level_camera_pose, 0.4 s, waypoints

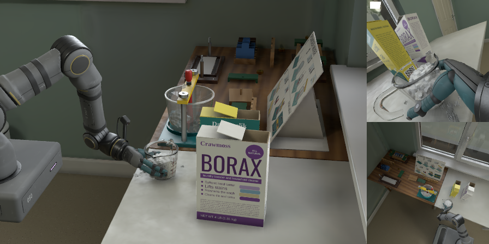R -72 785 1402, 93 34 15, 15 0 -99, 81, tips 13 -22 97, 18 94 101, 4 83 105. Base. Camera 821, -1 42 91, 100 1 0
R482696601593534515515500401081t500500500i500500500m500500500 B500500500

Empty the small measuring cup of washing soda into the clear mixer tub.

R482696601593534515515500401065t501536508i499475505m500486499
